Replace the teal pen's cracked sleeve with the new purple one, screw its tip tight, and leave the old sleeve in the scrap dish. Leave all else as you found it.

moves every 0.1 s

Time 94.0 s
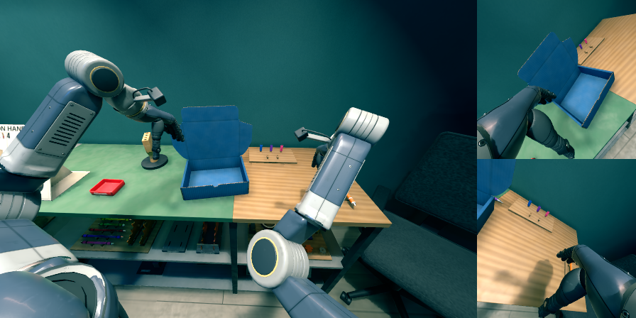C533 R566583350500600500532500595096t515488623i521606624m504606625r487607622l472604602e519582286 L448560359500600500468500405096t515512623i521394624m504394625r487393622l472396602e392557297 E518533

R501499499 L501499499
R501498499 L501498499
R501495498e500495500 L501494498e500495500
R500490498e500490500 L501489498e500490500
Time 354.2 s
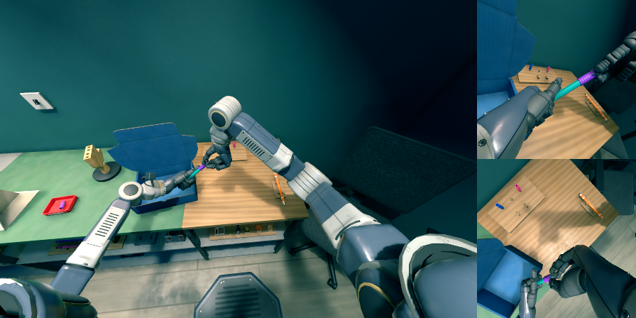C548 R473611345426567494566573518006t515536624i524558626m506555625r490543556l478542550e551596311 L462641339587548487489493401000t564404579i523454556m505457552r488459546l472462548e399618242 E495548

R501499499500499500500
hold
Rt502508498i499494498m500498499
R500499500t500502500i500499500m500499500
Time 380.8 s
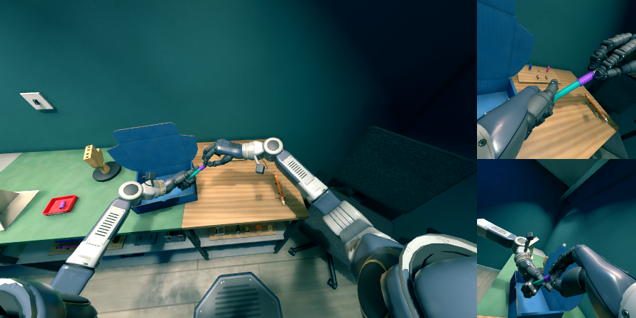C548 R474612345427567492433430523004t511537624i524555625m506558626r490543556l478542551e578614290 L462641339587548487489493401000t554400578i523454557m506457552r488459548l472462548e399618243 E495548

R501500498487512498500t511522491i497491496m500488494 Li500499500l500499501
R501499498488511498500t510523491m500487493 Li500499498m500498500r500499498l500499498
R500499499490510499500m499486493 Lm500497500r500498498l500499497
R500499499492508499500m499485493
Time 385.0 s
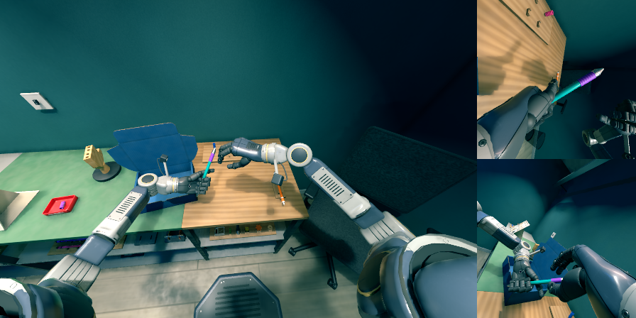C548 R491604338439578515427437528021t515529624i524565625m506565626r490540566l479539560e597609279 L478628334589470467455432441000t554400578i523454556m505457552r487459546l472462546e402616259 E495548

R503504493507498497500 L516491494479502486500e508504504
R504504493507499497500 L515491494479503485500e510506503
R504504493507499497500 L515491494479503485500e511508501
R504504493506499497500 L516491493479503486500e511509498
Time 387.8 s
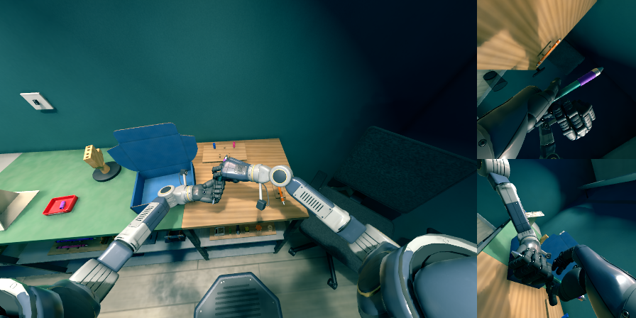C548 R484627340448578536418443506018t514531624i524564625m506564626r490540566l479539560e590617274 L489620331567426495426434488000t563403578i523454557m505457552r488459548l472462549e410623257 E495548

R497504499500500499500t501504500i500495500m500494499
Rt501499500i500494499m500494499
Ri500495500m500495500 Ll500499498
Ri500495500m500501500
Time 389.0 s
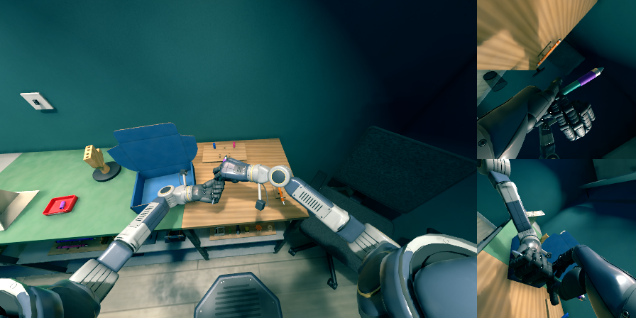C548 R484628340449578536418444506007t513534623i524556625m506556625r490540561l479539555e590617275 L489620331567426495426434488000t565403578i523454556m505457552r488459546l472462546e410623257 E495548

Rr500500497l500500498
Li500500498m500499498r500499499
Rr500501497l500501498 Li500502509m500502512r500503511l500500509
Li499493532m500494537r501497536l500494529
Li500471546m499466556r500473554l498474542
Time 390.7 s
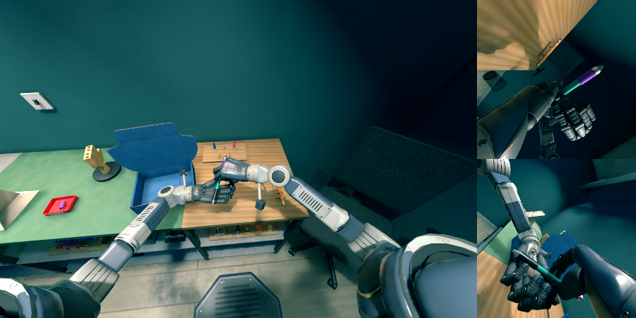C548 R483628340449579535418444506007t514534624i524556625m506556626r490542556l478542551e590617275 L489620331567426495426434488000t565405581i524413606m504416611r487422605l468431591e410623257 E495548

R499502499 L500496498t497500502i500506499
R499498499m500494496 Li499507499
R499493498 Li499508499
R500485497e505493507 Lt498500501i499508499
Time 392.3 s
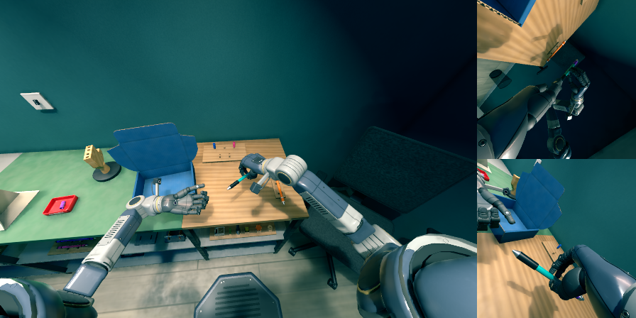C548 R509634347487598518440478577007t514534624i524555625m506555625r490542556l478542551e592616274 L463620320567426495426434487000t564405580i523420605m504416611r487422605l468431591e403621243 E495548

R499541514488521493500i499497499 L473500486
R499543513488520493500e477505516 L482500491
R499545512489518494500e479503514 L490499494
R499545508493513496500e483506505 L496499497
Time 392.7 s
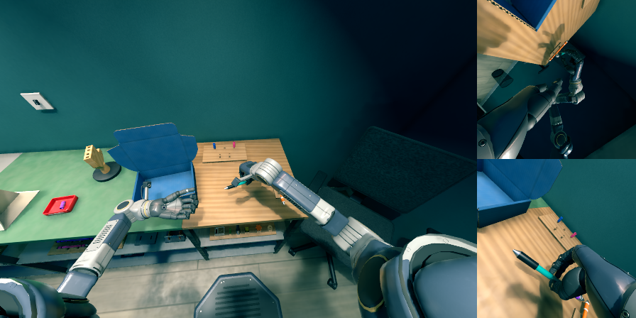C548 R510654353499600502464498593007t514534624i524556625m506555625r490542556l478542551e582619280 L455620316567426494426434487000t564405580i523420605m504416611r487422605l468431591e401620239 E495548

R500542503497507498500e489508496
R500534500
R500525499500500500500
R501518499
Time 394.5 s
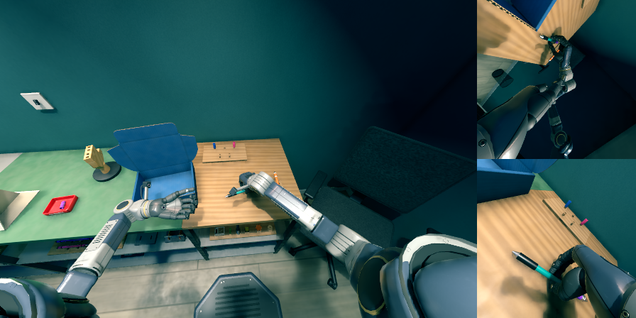C548 R509672353500600500467500594011t513531624i524557625m506557625r490542556l478542551e577623276 L455620316567426494426434487000t564405580i523420605m504416611r487422605l468431591e401620239 E495548

Rt501492500i501511500m500510500r500499502l500499501
Rt501482500i501520499m500517500r501497503l501498505
Rt502481499i500519499r500498506l500499503
Rt502484499i499513499r500499504l501498505
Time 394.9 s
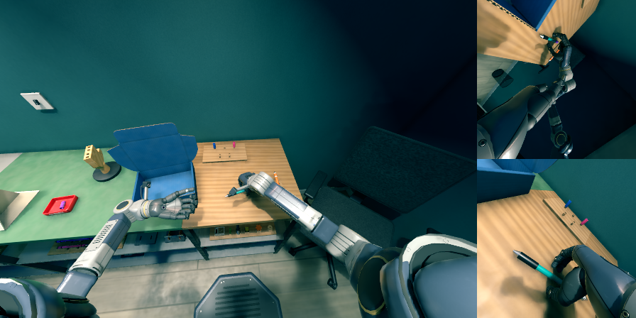C548 R509672353500600500467500594042t514517624i525575625m506573625r490540560l478540555e577623276 L455620316567426494426434487000t564405580i523420605m504416611r487422605l468431591e401620239 E495548

Ri499502501r500500503l501499504
Rt500503501i500497501m500502501r500500502
R501500499500501500500t499508501i500496501r500500502l500500502
R501500499r500500502
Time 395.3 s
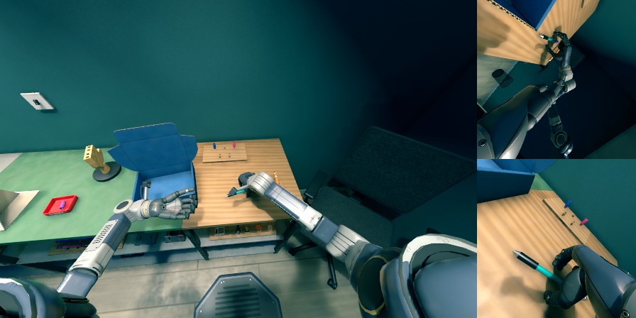C548 R509672353500600500467500595048t515513624i524577625m507576625r490540563l479539558e577623276 L455620316567426494426434487000t564405580i523420605m504416611r487422605l468431591e401620239 E495548

R501500499500500500500i500498500r500500502l500500501
R501498499i500498500r500500502
R500494499
R500486499
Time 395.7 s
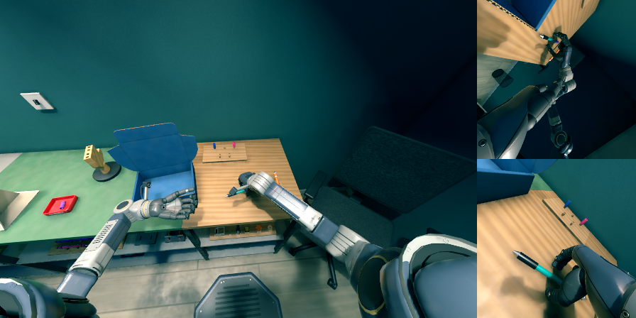C548 R509671353500600500467500595043t515517624i524575625m507576626r490540566l478539559e577623276 L455620316567426494426434487000t564405580i523420605m504416611r487422605l468431591e401620239 E495548

R501479499i500501500
R504473497i500501500e508493507
R509469493
R516467488
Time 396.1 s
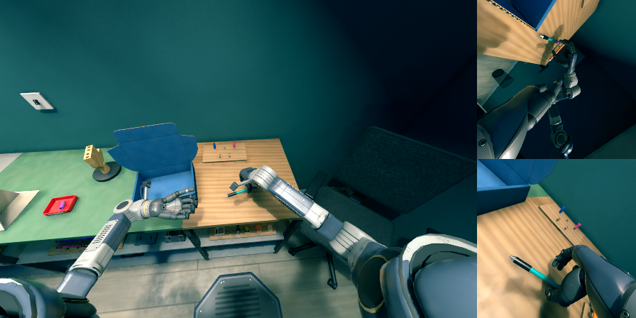C548 R511660352500600501467500595044t515517624i524576625m507576626r490540566l478539559e580621277 L455620316567426494426434487000t564405580i523420605m504416611r487422605l468431591e401620239 E495548

R524467482
R528468478
R529469477e518497484
R527473480
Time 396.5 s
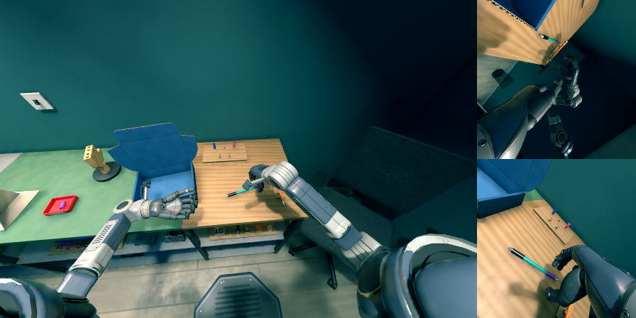C548 R522645343500600501468499595044t515517624i524576625m507576626r490540566l478539559e587621270 L455620316567426494426434487000t564405580i523420605m504416611r487422605l468431591e401620239 E495548

R523477483
R517483487
R511489491
R506494495
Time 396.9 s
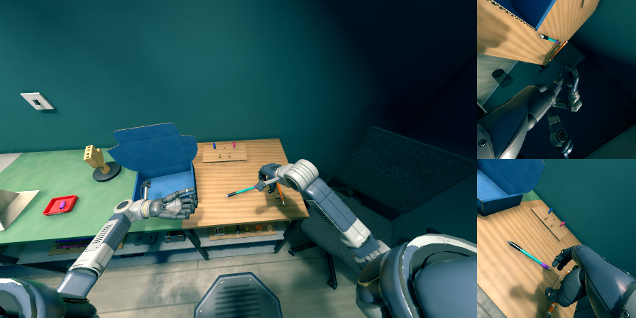C548 R530638338500600501468499595044t515517624i524576625m507576626r490540566l478539559e591621265 L455620316567426494426434487000t564405580i523420605m504416611r487422605l468431591e401620239 E495548

hold
hold
hold
hold
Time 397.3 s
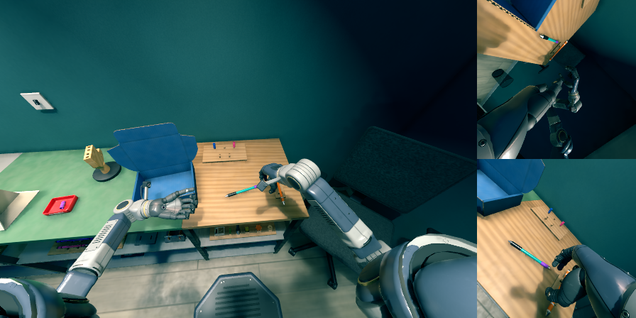C548 R530637337500600500467500595044t515517624i524576625m507576626r490540566l478539559e591620265 L455620316567426494426434487000t564405580i523420605m504416611r487422605l468431591e401620239 E495548

hold
hold
hold
hold
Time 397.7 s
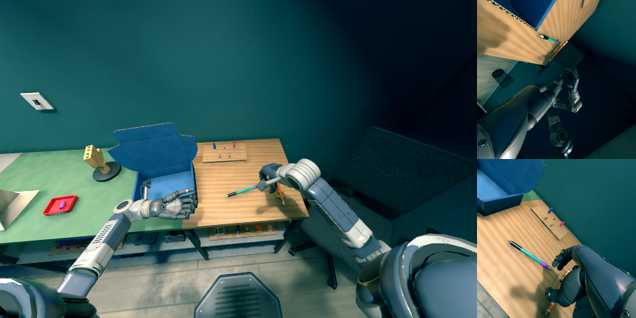C548 R530637337500600500467500595044t515517624i524576625m507576626r490540566l478539559e591620265 L455620316567426494426434487000t564405580i523420605m504416611r487422605l468431591e401620239 E495548

done
